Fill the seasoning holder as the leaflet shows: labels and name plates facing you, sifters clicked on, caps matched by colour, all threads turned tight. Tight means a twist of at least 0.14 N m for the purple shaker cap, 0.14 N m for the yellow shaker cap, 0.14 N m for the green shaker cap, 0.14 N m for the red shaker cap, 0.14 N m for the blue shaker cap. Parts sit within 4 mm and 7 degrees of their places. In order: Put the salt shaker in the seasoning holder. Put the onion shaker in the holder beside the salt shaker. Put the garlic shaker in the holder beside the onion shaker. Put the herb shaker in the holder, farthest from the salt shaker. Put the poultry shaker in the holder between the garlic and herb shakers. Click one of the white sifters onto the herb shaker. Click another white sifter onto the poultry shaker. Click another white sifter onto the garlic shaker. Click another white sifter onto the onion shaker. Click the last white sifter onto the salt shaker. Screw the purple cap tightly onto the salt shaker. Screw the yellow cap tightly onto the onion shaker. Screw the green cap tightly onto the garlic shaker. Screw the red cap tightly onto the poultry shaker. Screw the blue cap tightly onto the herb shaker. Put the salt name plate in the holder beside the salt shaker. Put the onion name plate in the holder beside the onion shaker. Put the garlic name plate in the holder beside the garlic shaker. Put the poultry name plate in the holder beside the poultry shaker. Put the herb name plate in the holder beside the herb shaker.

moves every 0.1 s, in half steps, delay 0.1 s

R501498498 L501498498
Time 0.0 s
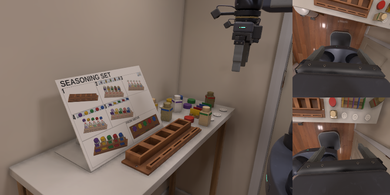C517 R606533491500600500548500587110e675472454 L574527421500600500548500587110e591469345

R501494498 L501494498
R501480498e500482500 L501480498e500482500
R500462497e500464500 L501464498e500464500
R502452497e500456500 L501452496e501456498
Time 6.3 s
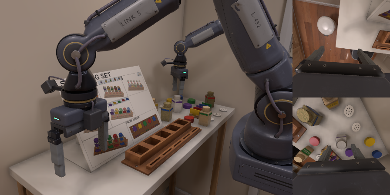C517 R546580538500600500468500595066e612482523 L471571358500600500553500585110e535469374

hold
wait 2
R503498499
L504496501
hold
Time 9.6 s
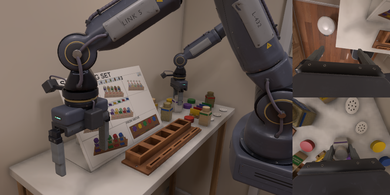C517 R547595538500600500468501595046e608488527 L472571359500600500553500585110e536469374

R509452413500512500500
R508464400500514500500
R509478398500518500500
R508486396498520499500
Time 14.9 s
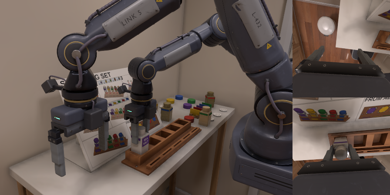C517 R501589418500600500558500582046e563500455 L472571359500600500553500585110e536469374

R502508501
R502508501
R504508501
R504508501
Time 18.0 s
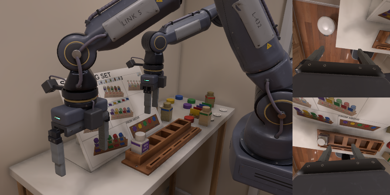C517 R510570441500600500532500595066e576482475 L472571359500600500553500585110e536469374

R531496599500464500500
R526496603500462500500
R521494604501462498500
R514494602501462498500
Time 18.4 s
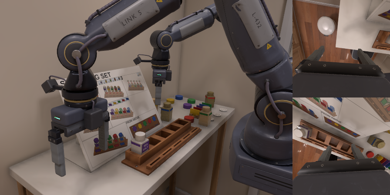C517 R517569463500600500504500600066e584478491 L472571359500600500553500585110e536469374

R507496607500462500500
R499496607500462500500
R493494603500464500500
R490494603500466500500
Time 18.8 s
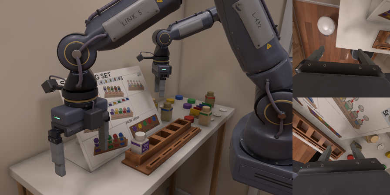C517 R518568486500600500475500597066e589480503 L472571359500600500553500585110e536469374

R486496606500468500500
R486504603500472500500
R485522596502476501500
R489540583502480501500
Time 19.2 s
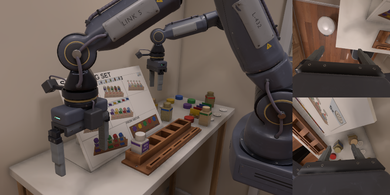C517 R514568508500600499453501588066e590486511 L472571359500600500553500585110e536469374

R495554552502488501500
R499552523502494501500
R500534507
R502514501500500500500
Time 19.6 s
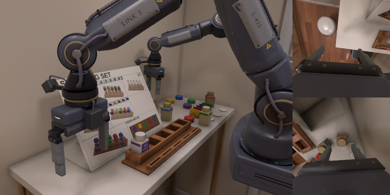C517 R513578521500600500444500583066e587494516 L472571359500600500553500585110e536469374

R503504499
hold
hold
hold
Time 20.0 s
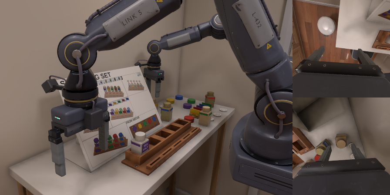C517 R512580521500600500444500583066e586495516 L472571359500600500553500585110e536469374

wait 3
R501500498
hold
hold
R503518499e496514509
R501540498500498500500
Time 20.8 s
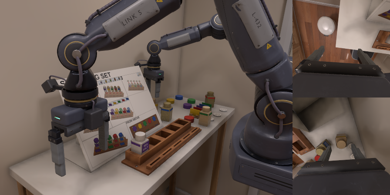C517 R512581521500600500444500583066e586495516 L472571359500600500553500585110e536469374

R503554499
R502554501
R504550501
R503538499
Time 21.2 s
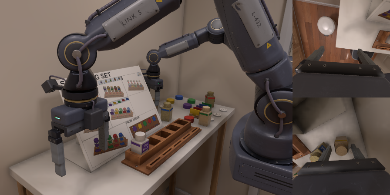C517 R512593521501600500443501582066e584501518 L472571359500600500553500585110e535469374

R503518499
hold
R502498501
R502498501500500500460
R503500499500500500460
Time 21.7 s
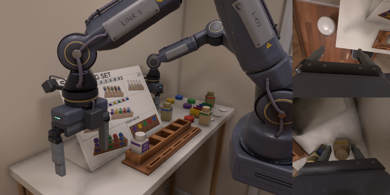C517 R512596521501600500443500582066e583503518 L472571359500600500553500585110e536469374

R503498499499500502460
R503498499
R502498501500500500460
R503500499500500500490
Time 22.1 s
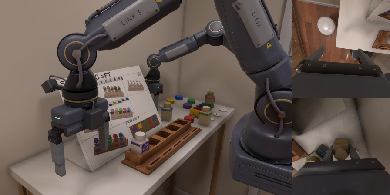C517 R512596521500600500443500582046e583503519 L472571359500600500553500585110e535469374

R503500499502500501490
R503500499500500500490
R503500499500500500500
hold
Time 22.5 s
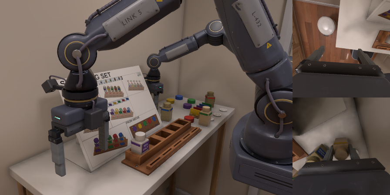C517 R512596521500600500443500582046e583503519 L472571359500600500553500585110e535469374

hold
hold
hold
R503466499
R502432497500502500500
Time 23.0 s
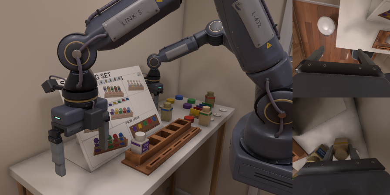C517 R512596521500600500443500582046e583503519 L472571359500600500553500585110e535469374

R504406491500510500500
R508398484500518500500
R511396472500524500500
R517404456500530500500
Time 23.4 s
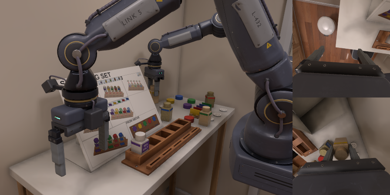C517 R513576518500600500451500587046e587493516 L472571359500600500553500585110e536469374

R524424434500534500500
R530450417500536500500e521458471
R533478405498540499500
R533504402498540499500
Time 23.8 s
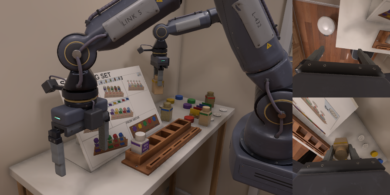C517 R518562503500600501476499597046e593481509 L472571359500600500553500585110e536469374

R526516398500542500500
R520518396500544500500
R511516399500542500500
R502518398500542500500
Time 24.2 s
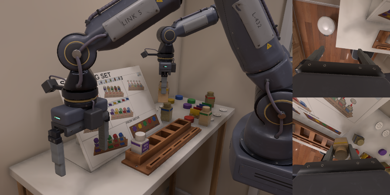C517 R523565480500600500508499600045e593476500 L472571358500600500553500585110e536469374

R492518395498542499500
R483518398499538502500
R476520401499536502500
R471522402499534502500
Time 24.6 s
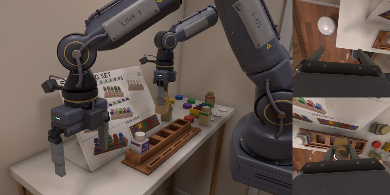C517 R520570457500600500537500593046e585476487 L472571359500600500553500585110e536469374

R470526404500530500500
R471534412500524500500
R478544431499516502500
R488546456499510502500
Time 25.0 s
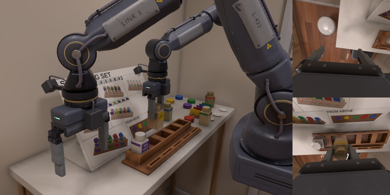C517 R513577437501600500556499583046e575482472 L472571358500600500553500585110e536469374

R496534481e480524490
R501518496
R502508501
hold
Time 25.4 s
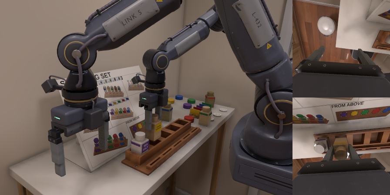C517 R511584433500600500558500581045e571487468 L472571359500600500553500585110e536469374

R503500502
hold
hold
hold
R503500499
